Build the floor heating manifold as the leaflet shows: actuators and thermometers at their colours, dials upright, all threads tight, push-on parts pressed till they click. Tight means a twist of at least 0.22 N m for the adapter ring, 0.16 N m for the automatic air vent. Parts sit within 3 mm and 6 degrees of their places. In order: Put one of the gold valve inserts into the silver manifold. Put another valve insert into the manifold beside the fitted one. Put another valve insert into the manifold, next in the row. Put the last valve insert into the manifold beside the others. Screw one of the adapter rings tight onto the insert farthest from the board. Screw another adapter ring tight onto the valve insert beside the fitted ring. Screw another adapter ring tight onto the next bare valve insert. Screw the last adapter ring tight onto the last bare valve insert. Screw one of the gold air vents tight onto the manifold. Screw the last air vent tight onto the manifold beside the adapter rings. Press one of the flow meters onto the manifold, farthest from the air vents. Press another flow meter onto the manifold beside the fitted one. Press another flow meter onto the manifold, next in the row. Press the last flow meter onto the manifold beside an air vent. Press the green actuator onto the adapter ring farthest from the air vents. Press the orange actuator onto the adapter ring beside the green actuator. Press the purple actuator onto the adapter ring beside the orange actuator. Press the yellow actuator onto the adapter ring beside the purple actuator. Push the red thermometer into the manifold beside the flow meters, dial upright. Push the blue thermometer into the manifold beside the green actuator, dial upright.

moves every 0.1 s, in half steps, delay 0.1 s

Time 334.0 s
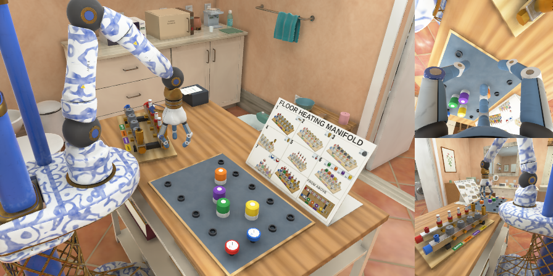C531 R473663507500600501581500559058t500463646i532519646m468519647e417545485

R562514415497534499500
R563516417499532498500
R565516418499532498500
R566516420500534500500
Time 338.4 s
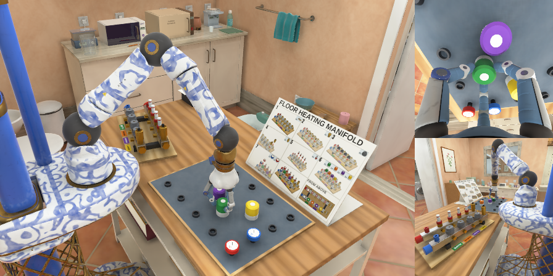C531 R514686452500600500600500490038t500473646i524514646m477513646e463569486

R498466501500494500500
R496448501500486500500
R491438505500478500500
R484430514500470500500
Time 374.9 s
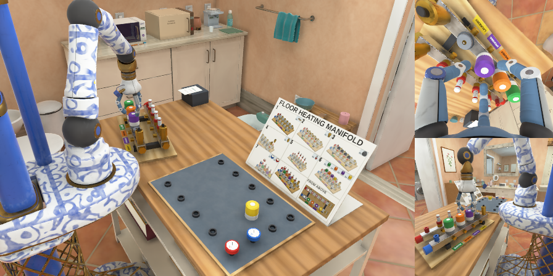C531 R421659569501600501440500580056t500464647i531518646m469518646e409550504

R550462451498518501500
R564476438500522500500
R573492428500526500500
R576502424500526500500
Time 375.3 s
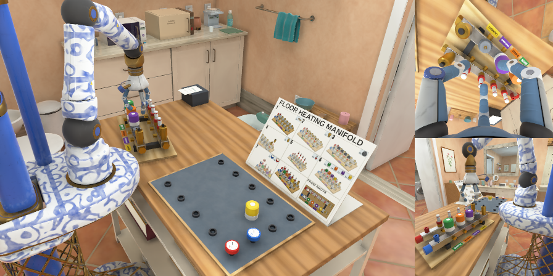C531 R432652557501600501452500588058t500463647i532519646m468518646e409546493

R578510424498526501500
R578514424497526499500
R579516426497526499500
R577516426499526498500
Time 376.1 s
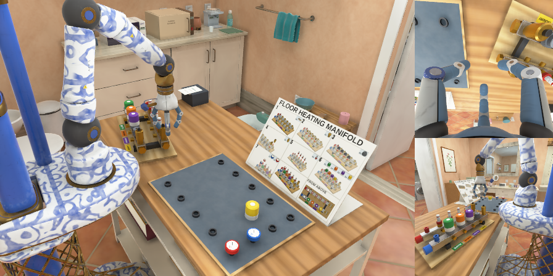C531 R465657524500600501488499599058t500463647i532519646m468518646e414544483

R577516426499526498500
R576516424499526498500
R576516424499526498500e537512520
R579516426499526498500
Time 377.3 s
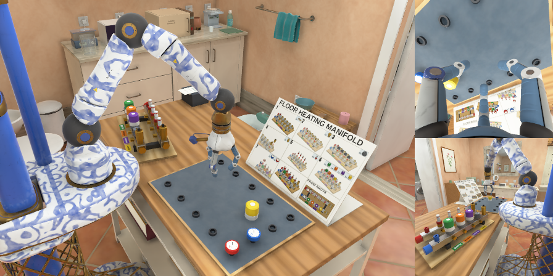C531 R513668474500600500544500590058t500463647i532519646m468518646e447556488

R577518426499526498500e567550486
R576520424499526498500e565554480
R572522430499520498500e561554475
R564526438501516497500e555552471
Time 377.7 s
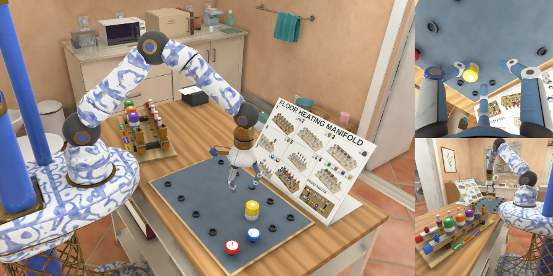C531 R529672458499600500560501580058t500463647i532519646m468518646e462567484

R547530455
R530532472
R515520488
hold
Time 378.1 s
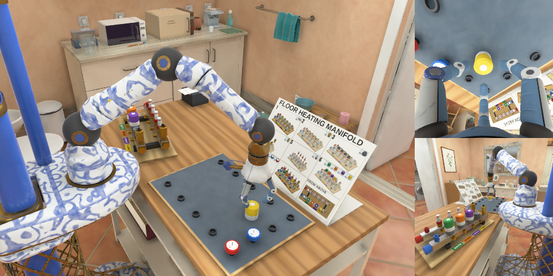C531 R538678449499600500564500577058t500463647i532519646m468518646e472577478

hold
hold
hold
hold
R496508501
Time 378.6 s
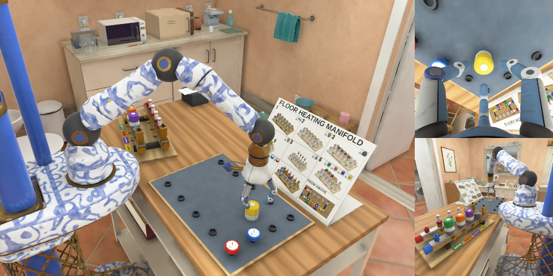C531 R538678449500600500563500577058t500463647i532519646m468518646e472578478

R494516502
R496524501
R498528501
R500526500
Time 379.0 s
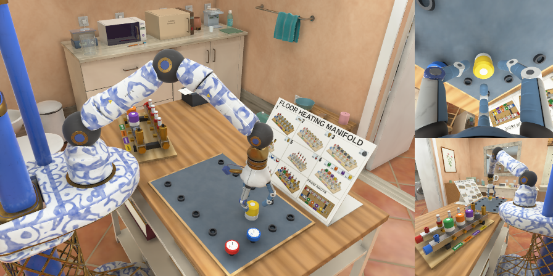C531 R537682449500600500563500577058t500463647i532519646m468518646e472578478

R500520500
R500512500
hold
hold
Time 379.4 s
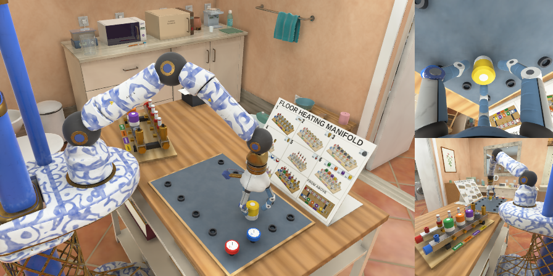C531 R537686449500600500563500577058t500463647i532519646m468518646e474580478

Rt500503500i498499500m502499500
Rt500505500i496497500m504498500
hold
Rt500505500i496498500m504498500
Rt500505500i496498500m504497500
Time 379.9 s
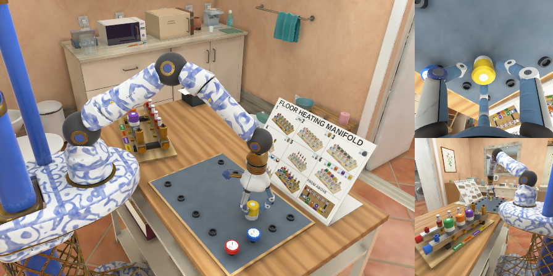C531 R537686449500600500563500577050t500468646i529516646m472517646e474580478

Rt500505500i496498500m504497500
Rt500505500i496498500m504498500
Rt500499500i496498500m500500501
Rt500499500i496498500m499500500
Rt500504499i496498499m505496498
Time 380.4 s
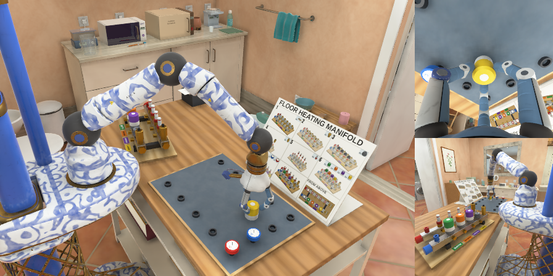C531 R537686449500600500563500577042t500471647i524514647m474515647e474580478

Rt500512496i489493495m514492494
Rt500518494i482489491m521488491
Rt500517493i480488490m521488490
Ri481489490
hold
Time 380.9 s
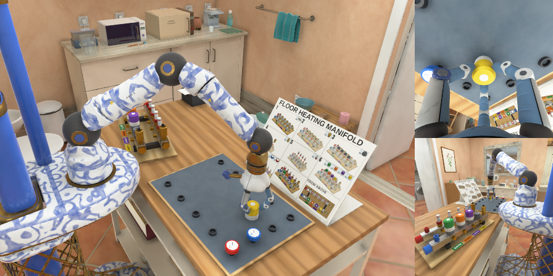C531 R537686449500600500563500577037t500474646i522513646m476515646e474580478

Rm520487490
hold
R500496500
R498484501
R494468502500498500500
R486454509500492500500
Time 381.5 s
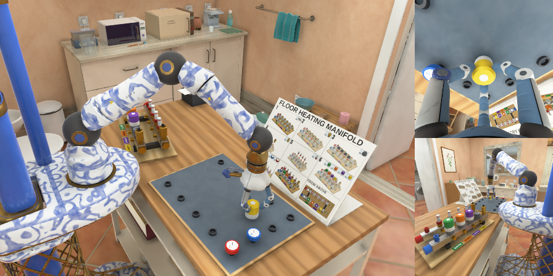C531 R537684449500600500563500577037t500474646i522513646m476514646e473580478

R478444521500484500500
R464444535498480501500
R449448547498478501500
R436456558500476500500
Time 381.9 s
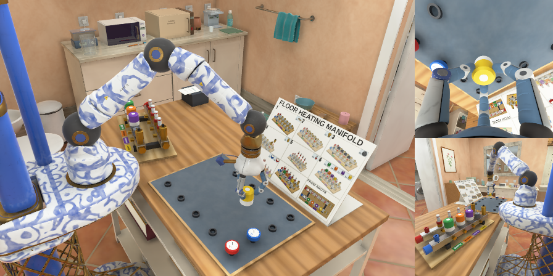C531 R531673455500600500554500584037t500474646i522513646m476514646e466571480

R428462565500474500500e431444526
R423470569501472502500e428450525
R420476572499472503500
R420478572499472503500
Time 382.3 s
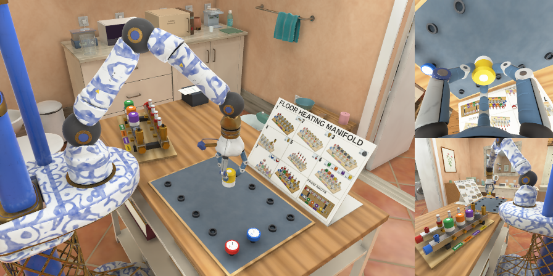C531 R518666467501600500539500592037t500474646i522513646m476514646e452559485

R422478572501474502500i481490491
R420480572501474502500
R420480572501472502500
R422480572499472503500
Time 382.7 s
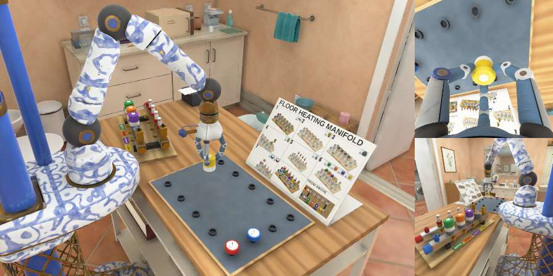C531 R500661485501600500518500598037t500474646i522513646m476514646e436550486

R422478570499474503500
R422480570501474502500
R422480570501472502500
R422480570501472502500
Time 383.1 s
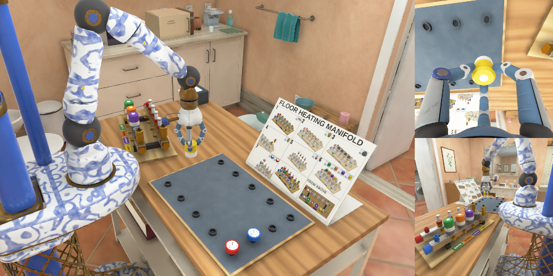C531 R484657500501600500498500600037t500474646i522513646m476514646e422545482

R422480572501474502500
R422480572501474502500
R422480572501472502500
R422480570501472502500
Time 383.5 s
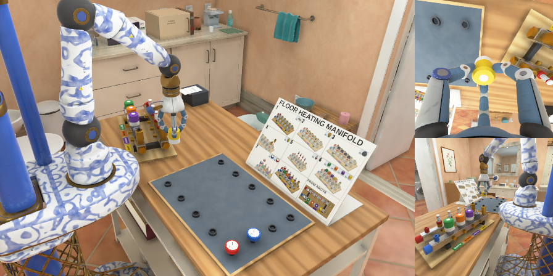C531 R467653515501600500478500598037t500474646i522513646m476514646e413543478

R420478571501474502500
R422480572501474502500
R422480572501472502500
R420484572501472502500
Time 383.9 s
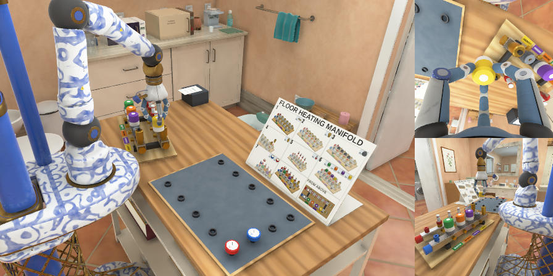C531 R451649531501600499459501591037t500474646i522513646m476514646e409543476

R420488572501474502500
R423500569501474502500
R428512565501476502500
R440528557501480502500
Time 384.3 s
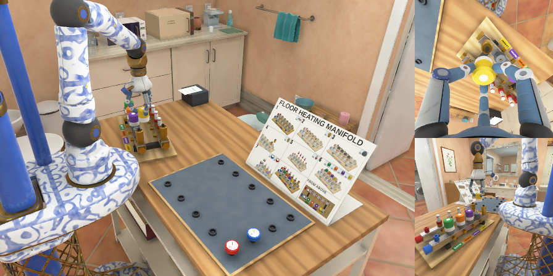C531 R435648546501600499442501581037t500474646i522513646m476514646e408543480

R454542543501486504500
R474548527
R488546513503498501500
R495528504
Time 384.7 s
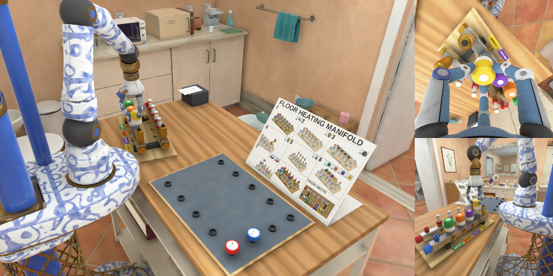C531 R427656554500600499435501576037t500474646i522513646m476514646e410545490

hold
hold
hold
R502508499
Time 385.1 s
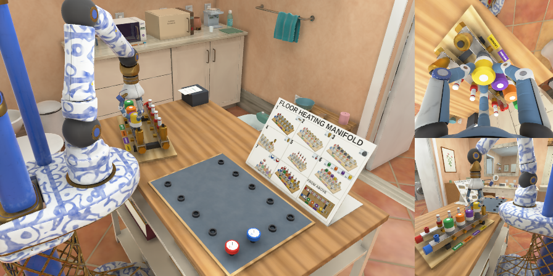C531 R426659554500600500435500576037t500474646i522513646m476514646e410546492

R502516499
R502520499
R500520500
R500518500t500517493m521489490e497504514
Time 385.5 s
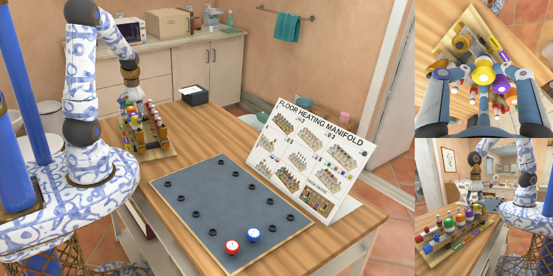C531 R426662554500600500435500576037t500474646i522513646m476514646e411546494

R500514500
R500508500
hold
hold
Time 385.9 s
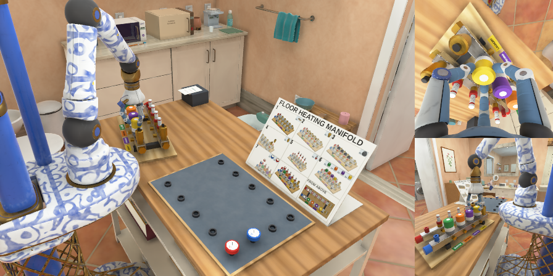C531 R426665554500600500435500576037t500474646i522513646m476515646e410547496

hold
R500502500t500518492i479489490m522486489
R500506500
R500512500m523486489
R500516500
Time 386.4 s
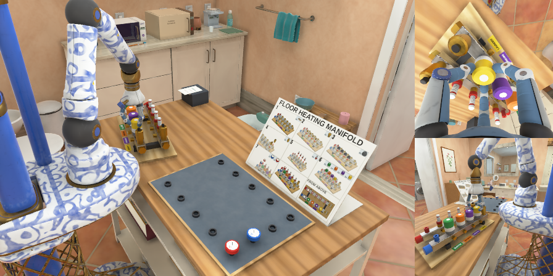C531 R426666554500600500435500576037t500474646i522514646m476515646e411547497

R501522502
R501526502i480487489m523486488
R501526502
R501528502
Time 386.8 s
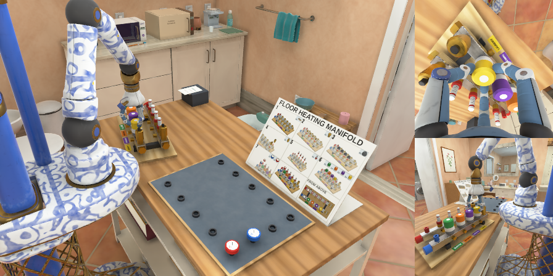C531 R426667554500600501435500576037t500474645i522513645m477514645e411547498

hold
hold
R501518502
R501510502
R503502501
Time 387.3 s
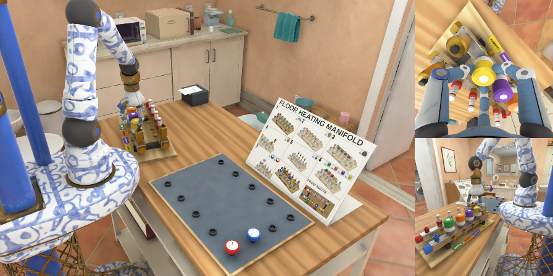C531 R426667554501600500435500576037t500474645i522513644m477514645e411547498

R503494501
R500494500
hold
hold
Rt500514495i484491493m517489493
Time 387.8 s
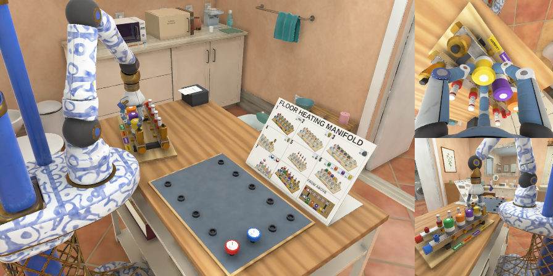C531 R426666554500600500435500576037t500474646i523513645m477514645e411547497

Rt500505498i494497498m506496498
Rt500499500i501500500m500501500
Rt500499500i501501500m499501500
Rt500499500i501501500m499501500
Rt500498500i501501500m498501500
Rt500494500i504502500m496502500
Rt500494500i505503500m495502500
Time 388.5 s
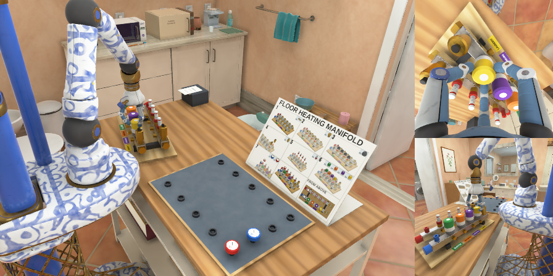C531 R426666554500600500435500576043t500471646i525515646m474516646e411547497

hold
Ri503502501
hold
hold
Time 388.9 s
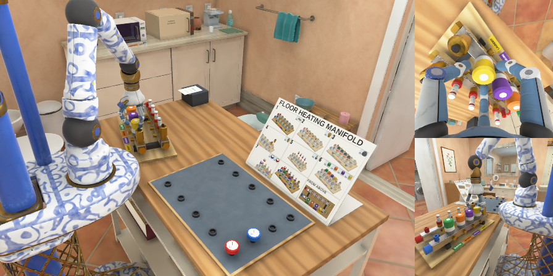C531 R426666554500600500435500576054t500465646i530517646m470518646e411547497

R502474499
R505450496500502500500t500499500m499500500
R514440486500508500500
R525446476501512502500i501500500
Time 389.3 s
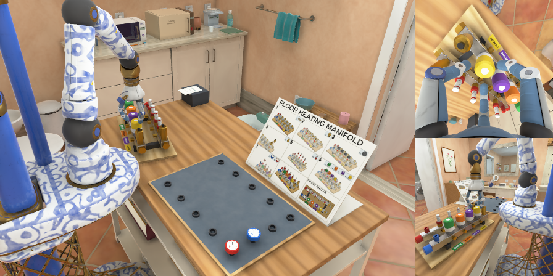C531 R427659553500600500436500577055t500464646i531518647m469518646e410546493

R543460460501514502500
R558474444500516500500
R567492434500518500500
R572504430500518500500
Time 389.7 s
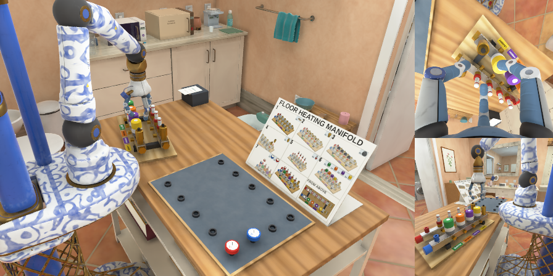C531 R437651544499600501445498584056t500464646i531518647m469518646e409543482

R575512425500518500500
R573516421500520500500
R569518421499520498500
R567518422499520498500
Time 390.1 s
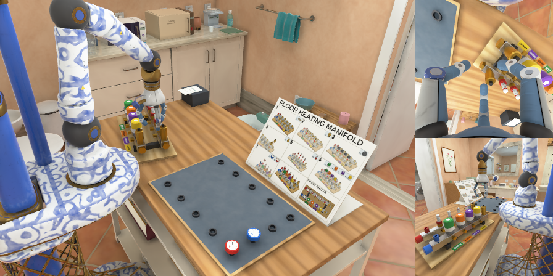C531 R452654527499600503457497590056t500464646i531518647m469518646e409543477

R565518418500520500500
R565518416500518500500
R562518415497518499500
R561518413497520499500
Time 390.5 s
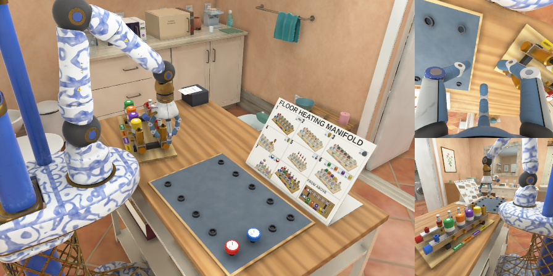C531 R465658509498600504470496595056t500464646i531518647m469518646e411543475

R559518412500520500500
R558518410500520500500
R556518411500520500500
R557518413497520499500
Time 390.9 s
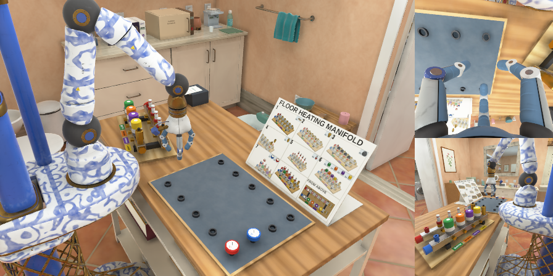C531 R477661490498600505485495599056t500464646i531518647m469518646e417544476

R556518411497518499500
R556518409500518500500e559518514
R555520407500520500500
R554520409500520500500
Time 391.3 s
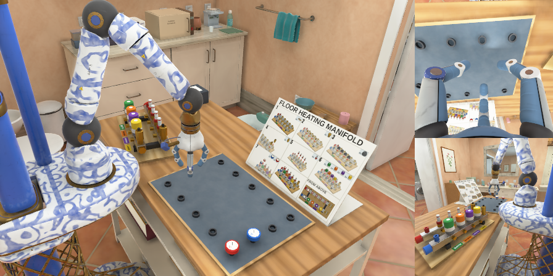C531 R488665471498600505499495600056t500464646i531518647m469518646e429547479

R551518408500520500500
R551516408500520500500
R551518408500518500500
R550518406497518499500
